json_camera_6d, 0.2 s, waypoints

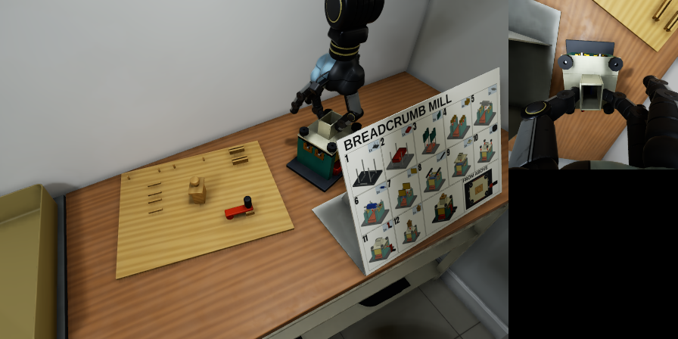R 196 -133 756, 4 64 76, -68 -54 49, 32, tips 0 -33 175, 30 95 177, 0 22 177, -30 95 176. Base. Camera 653, -8 -67 -74
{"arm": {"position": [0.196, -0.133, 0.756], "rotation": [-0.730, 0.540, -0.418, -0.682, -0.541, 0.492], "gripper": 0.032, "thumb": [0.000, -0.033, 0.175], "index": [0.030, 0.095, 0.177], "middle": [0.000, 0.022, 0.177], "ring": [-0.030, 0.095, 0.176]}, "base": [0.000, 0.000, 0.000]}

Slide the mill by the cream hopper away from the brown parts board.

{"arm": {"position": [0.211, -0.145, 0.765], "rotation": [-0.720, 0.556, -0.415, -0.693, -0.539, 0.480], "gripper": 0.018, "thumb": [0.000, -0.010, 0.168], "index": [0.030, 0.096, 0.176], "middle": [0.000, -0.012, 0.161], "ring": [-0.030, 0.095, 0.176]}, "base": [0.000, 0.000, 0.000]}
